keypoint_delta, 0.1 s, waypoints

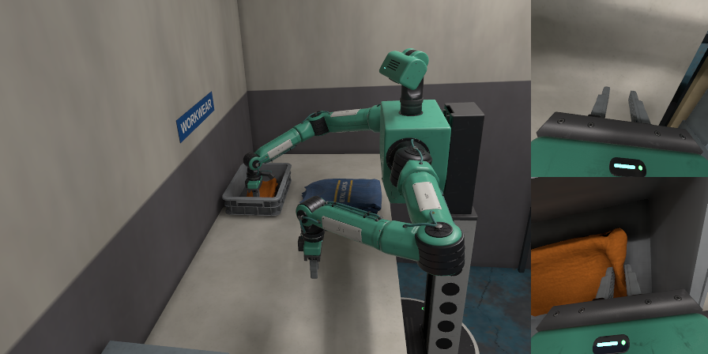R -127 976 1799, 0 100 0, -20 0 -98, 19. L 79 826 1053, 0 100 0, -19 0 -98, 34. Base. Camera 1016, -4 43 90, 100 9 0

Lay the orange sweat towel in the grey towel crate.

R500499500502500512497499485 L500500501499499495501499504 B500501500
